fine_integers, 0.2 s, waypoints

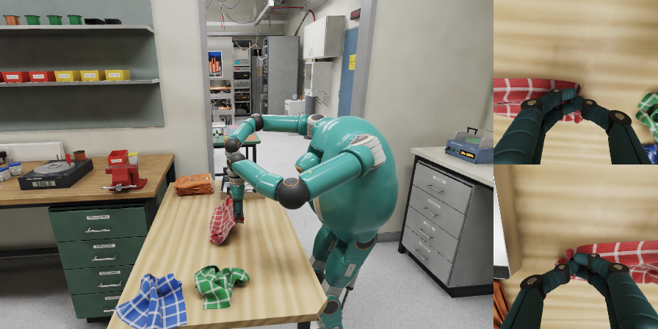R 464 -127 110, 0 0 -100, -4 100 0, 0, tips 0 -4 141, 12 5 144, -12 5 144. L 460 104 107, 0 -1 -100, 3 100 -1, 0, tips 0 3 141, 12 -7 144, -12 -6 144. Base. Camera 526 1110 668, -10 -94 -32, -99 11 -2
46366,-12662,10984,632,-31378,-45,0,0,-379,14142,1152,517,14384,-1152,535,14430,46011,10369,10728,-465,-31373,173,0,0,315,14061,1152,-727,14438,-1151,-626,14415,0,0,0

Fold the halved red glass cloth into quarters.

46462,-12659,12897,634,-31379,-51,0,0,1709,12803,1152,-1256,13447,-1151,-1339,13420,46051,10375,12637,-465,-31367,157,0,0,-1543,12921,1152,1146,13498,-1152,1092,13471,-4,0,0
